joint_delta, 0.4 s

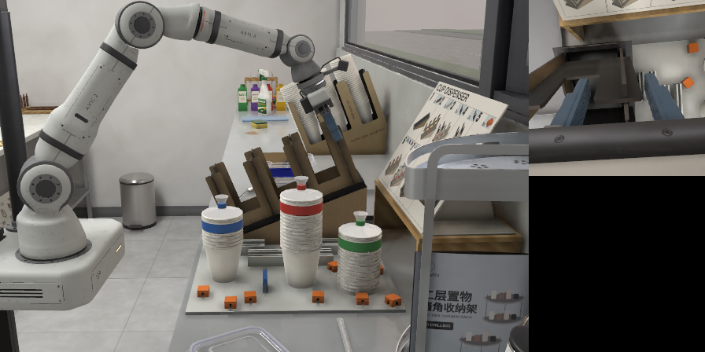R joints -21 29 77 -10 50 23, 710 214 291, 43 2 -90, 4 -100 0, 58. Torso joints 556. Camera 602 -1214 573, -5 96 -26, 100 5 -1

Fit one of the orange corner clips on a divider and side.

R515435532520545464494
